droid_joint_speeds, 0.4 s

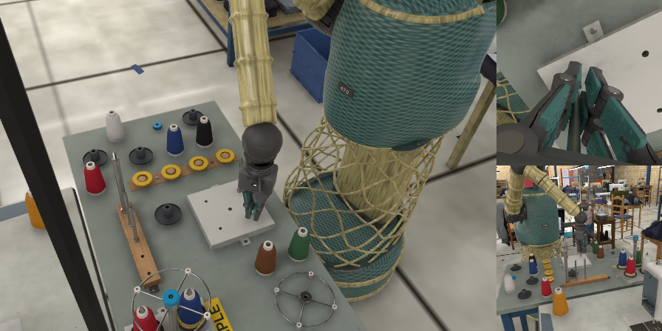R joints 134 -2 40 106 -41 -43 30, 630 122 73, 0 -1 -100, 57 -82 1, 8. Torso joints 532. Base. Camera 1147 662 980, -47 -52 -71, -78 62 6

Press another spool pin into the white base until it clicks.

[-0.06, -0.03, -0.03, -0.01, -0.04, 0.06, 0.03, 1.00, -0.001, 0.000, 0.000, 0.000]
